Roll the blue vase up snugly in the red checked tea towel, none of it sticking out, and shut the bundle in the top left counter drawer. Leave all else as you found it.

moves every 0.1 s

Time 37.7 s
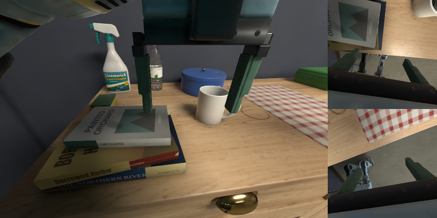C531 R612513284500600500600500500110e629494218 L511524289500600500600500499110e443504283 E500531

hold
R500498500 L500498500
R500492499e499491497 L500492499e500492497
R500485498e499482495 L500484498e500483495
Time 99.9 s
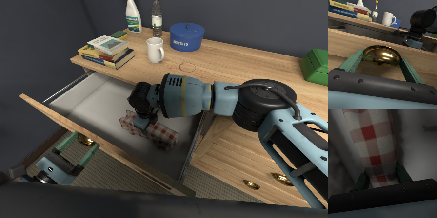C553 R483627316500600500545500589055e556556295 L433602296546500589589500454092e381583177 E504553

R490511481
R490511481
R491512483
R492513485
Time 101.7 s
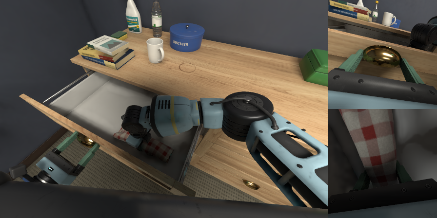C553 R477639304500600500545500589055e551563293 L433602296545500589589500455092e381584177 E504553

R500499500
hold
hold
hold
hold
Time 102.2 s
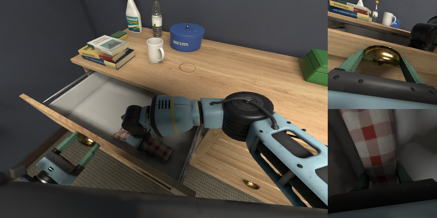C553 R477639304500600500545500589055e551563293 L433602296545500589589500455092e381584177 E504553

R500500500500500500531
hold
hold
hold
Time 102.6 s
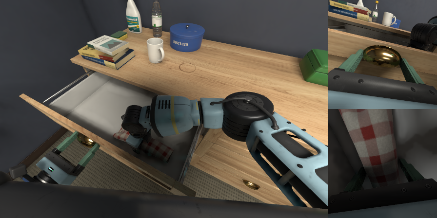C553 R477639304500600500545500589086e551563293 L433602296545500589589500455092e381584177 E504553

hold
R500492500
R500481500
R500470501
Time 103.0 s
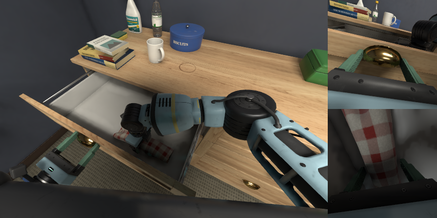C553 R477635304500600500545500589086e552561293 L433602296545500589589500455092e381584177 E504553

R500464502
R501460503e503475505
R502457503
R502451504
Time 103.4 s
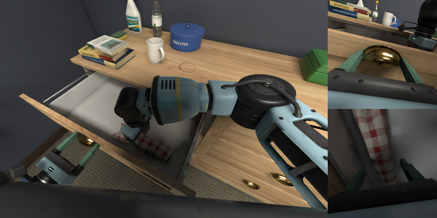C553 R478618305500600501545500589086e554551295 L433602296545500589589500455092e381584177 E504553

R503445504
R503441504
R503441505e501468500
R507441505e503466499
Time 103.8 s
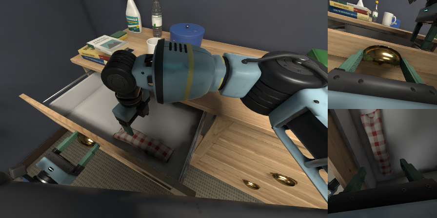C553 R479593307500600501545500589086e556538296 L433602296545500589589500455092e381584177 E504553

R512442503e508469498
R525451498e522475498
R539461494e536479497
R550473491e546488496
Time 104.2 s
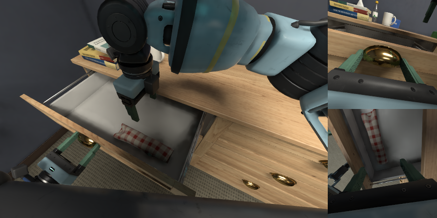C553 R490572307500600501545500589086e566527295 L433603296545500589589500455092e381584177 E504553

R555481488e553494493
R554486488e552496490
R550488489e546497488
R539491491e535499489
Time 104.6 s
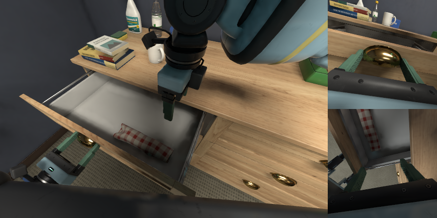C553 R512564302500600501545499589086e588525291 L433603296545500589589500455092e381584177 E504553

R527494493e523498491
R515498496
hold
hold
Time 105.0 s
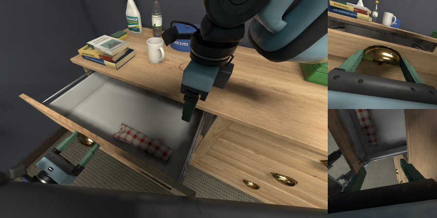C553 R520562300500600501546500589086e595524288 L433602296545500589589500455092e381583177 E504553

hold
hold
L502500506
L506500514
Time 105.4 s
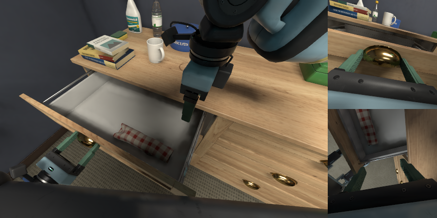C553 R520562300500600500546500589086e595524288 L434602297545500589589500455092e381584178 E504553

L510500522
L513500527
L515501531
L516501535
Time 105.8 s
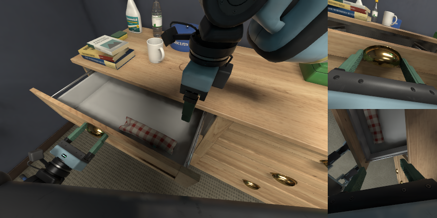C553 R520562300500600500546500589086e595524288 L439602307545500589589500455092e383595188 E504553

L517501536
L517501536
L517501536
L517501536
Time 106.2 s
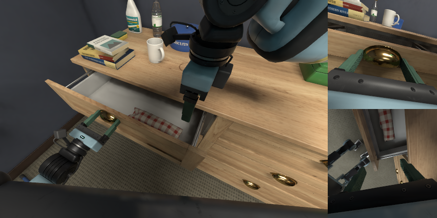C553 R520562300500600500546500589086e595524288 L447602323545500589589500455092e388607205 E504553

L517501536
L517501537
L516501537
L516501536
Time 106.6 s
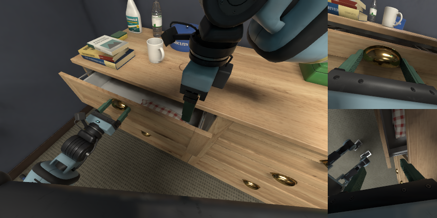C553 R520562300500600500546500589086e595524288 L455602338546500589589500454092e394613222 E504553

L516502536
L516502536
L513502531
L509502523
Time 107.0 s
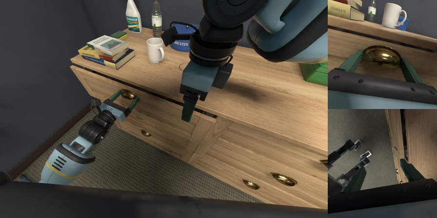C553 R520562300500600500546500589086e595524288 L462602353546499589589500454092e401616236 E504553

L506502516
L504502514
L503502512
L502502509
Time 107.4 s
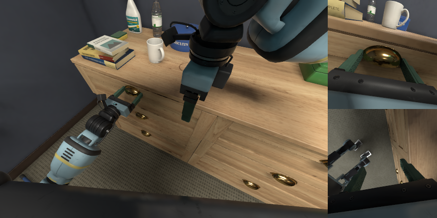C553 R520562300500600500546500589086e595524288 L465602358546499589589500454092e404616242 E504553

L501502506
L500502504
L499502503
L499502502
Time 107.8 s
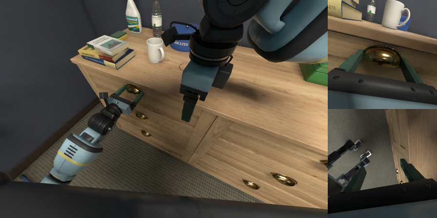C553 R520562300500600500546500589086e595524288 L466602360546499589589500454092e405616244 E504553

L499502503
L499502504
L499501503
hold
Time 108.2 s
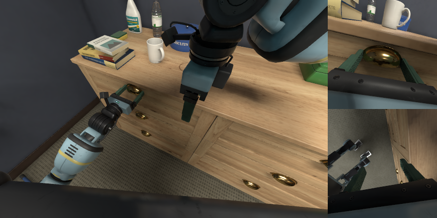C553 R520562300500600500546500589086e595524288 L466602361546499589589500454092e405616244 E504553

hold
hold
L500501501
hold
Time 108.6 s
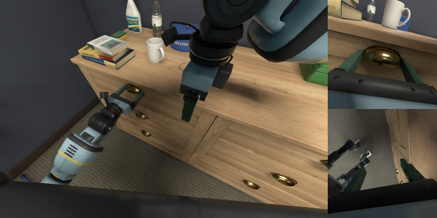C553 R520562300500600500546500589086e595524288 L466602360546500589589500454092e405616244 E504553

hold
hold
L500500500
hold
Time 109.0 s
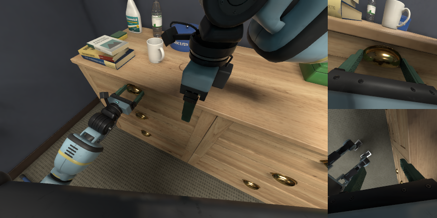C553 R520562300500600500546500589086e595524288 L466602360546500589589500454092e405616244 E504553

hold
hold
L500500500500500500518
hold
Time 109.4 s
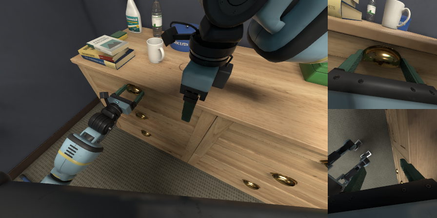C553 R520562300500600500546500589086e595524288 L466602360545500589589500455100e405616244 E504553

hold
hold
hold
L497500495
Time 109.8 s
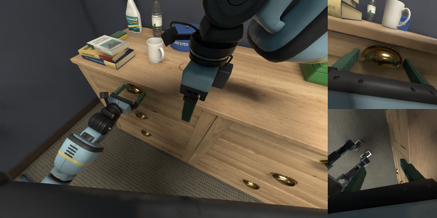C553 R520562300500600500546500589086e595524288 L466602360546500589589500454110e405616244 E504553

L492501486
L487500477
L485497471
L483493467
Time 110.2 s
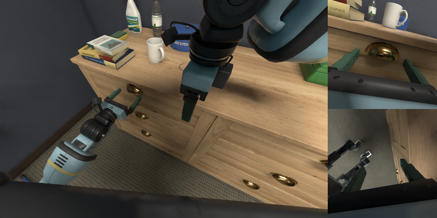C553 R520562300500600500546500589086e595524288 L461601351546500589589500454110e400616235 E504553

L481490464
L484490468
L489492476
L493495487
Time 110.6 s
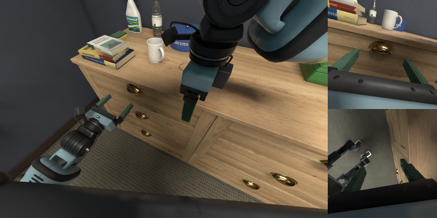C553 R520562300500600500546500589086e595524288 L454597338545500589589500455110e393613222 E504553

L497498495
hold
hold
hold
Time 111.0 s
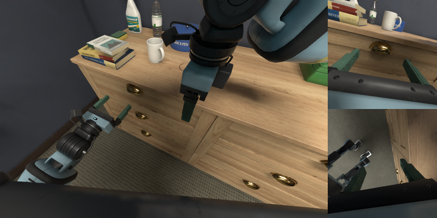C553 R520562300500600500546500589086e595524288 L454597336545500589589500455110e392612221 E504553

hold
hold
hold
hold
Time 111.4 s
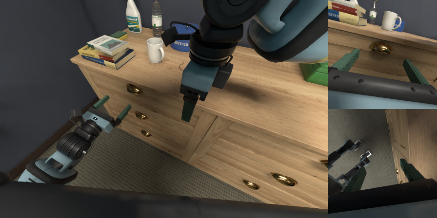C553 R520562300500600500546500589086e595524288 L454597336545500589589500455110e392612221 E504553

hold
hold
hold
hold
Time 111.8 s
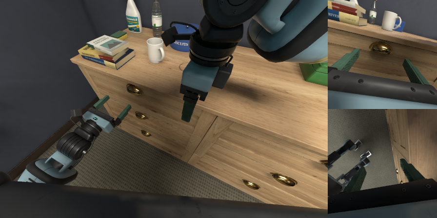C553 R520562300500600500546500589086e595524288 L454597336545500589589500455110e392612221 E504553

done
